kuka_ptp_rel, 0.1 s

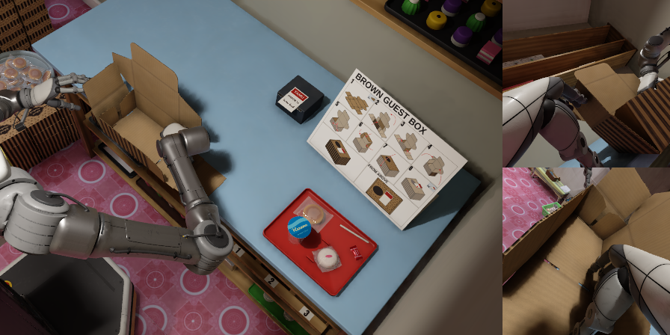R joints 42 45 -64 107 65 -46 -28, 573 -80 814, 18 2 -98, 5 100 3, 71, tips 9 -10 132, 16 107 136, 6 47 80, -11 43 71. L joints -12 58 -40 127 67 28 -34, 460 222 899, 72 -50 -47, -39 26 -88, 102, tips 9 8 134, 25 -109 136, 7 -111 135, -11 -111 131. Torso joints 772. Base. Camera 14 -765 2213, 42 29 -86, 67 -73 8

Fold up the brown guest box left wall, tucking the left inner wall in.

R: GRIP(55.9)
L: PTP_REL {A1 3.58, A2 1.93, A3 -2.72, A4 -0.31, A5 -1.54, A6 -0.81, A7 3.59}
